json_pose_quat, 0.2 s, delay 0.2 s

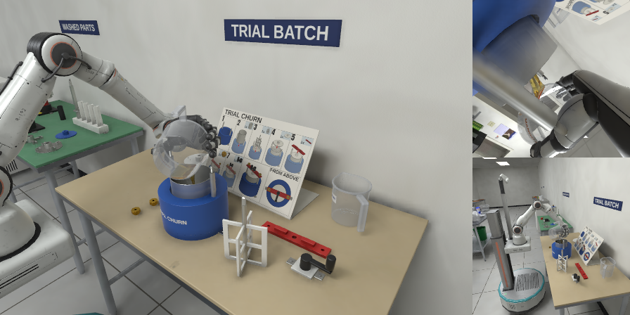R 472 -258 277, -82 -55 17, 56 -83 1, 134, tips 23 -10 174, 31 150 175, 6 141 179, -18 142 173, -39 140 150. Base. Camera -45 -884 641, 69 58 -44, 63 -78 -3
{"arm": {"position": [0.472, -0.258, 0.277], "rotation": [0.227, 0.616, 0.186, -0.731], "gripper": 0.134, "thumb": [0.023, -0.010, 0.174], "index": [0.031, 0.150, 0.175], "middle": [0.006, 0.141, 0.179], "ring": [-0.018, 0.142, 0.173], "little": [-0.039, 0.140, 0.150]}, "base": [0.000, 0.000, 0.000]}

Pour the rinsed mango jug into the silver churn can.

{"arm": {"position": [0.478, -0.254, 0.289], "rotation": [0.239, 0.569, 0.172, -0.768], "gripper": 0.119, "thumb": [0.019, 0.005, 0.176], "index": [0.029, 0.130, 0.180], "middle": [0.007, 0.125, 0.179], "little": [-0.039, 0.142, 0.149]}}
